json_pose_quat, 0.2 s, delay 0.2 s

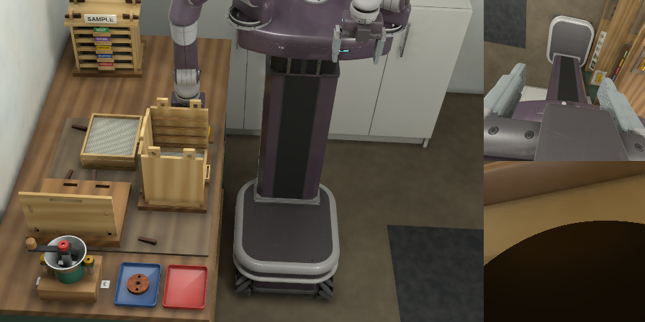R 184 -353 69, -18 0 -98, 0 -100 0, 3. L 273 86 413, 0 0 -100, 0 -100 0, 94. Base. Camera 1657 -195 1457, -69 0 -72, -3 100 3
{"right": {"position": [0.184, -0.353, 0.069], "rotation": [0.000, 0.996, 0.000, -0.088], "gripper": 0.003}, "left": {"position": [0.273, 0.086, 0.413], "rotation": [0.001, -1.000, 0.000, 0.001], "gripper": 0.094}, "base": [0.000, 0.000, 0.000]}

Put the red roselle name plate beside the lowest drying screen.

{"right": {"position": [0.184, -0.259, 0.079], "rotation": [-0.001, 0.996, 0.001, -0.088], "gripper": 0.000}, "left": {"position": [0.273, 0.087, 0.413], "rotation": [0.000, -1.000, 0.000, 0.001]}}
